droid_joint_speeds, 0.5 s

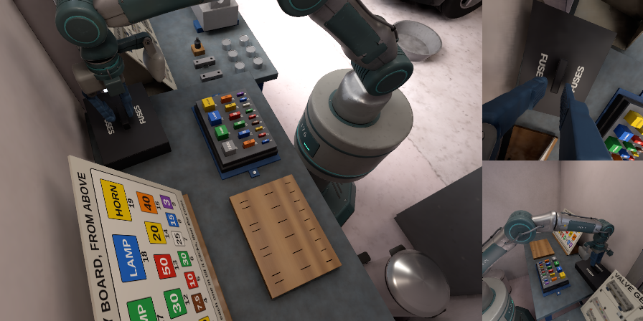R joints 1 44 58 0 78 -104, 720 -9 961, -1 0 -100, -97 -23 1, 28. Torso joints 64. Camera 602 475 1524, -19 -45 -88, -96 26 7

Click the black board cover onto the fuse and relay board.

[0.04, 0.04, -0.07, 0.00, 0.03, 0.01, 0.69, 0.000]
